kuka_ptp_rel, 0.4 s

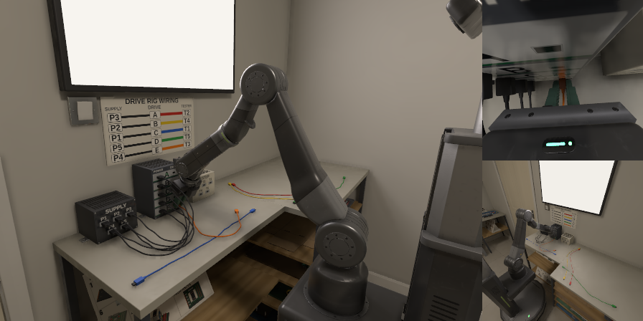R joints -8 39 88 -10 25 16, 670 8 37, 49 0 -87, 1 -100 0, 13. Torso joints 330. Base. Camera -84 652 459, 56 -79 -25, -81 -59 2

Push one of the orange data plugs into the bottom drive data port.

PTP_REL {A1 -0.04, A2 -0.16, A3 0.17, A4 -0.18, A5 0.09, A6 0.31}
GRIP(27.8)
SET_base({forward 0.4, left 0.0, turn_left 0.00})
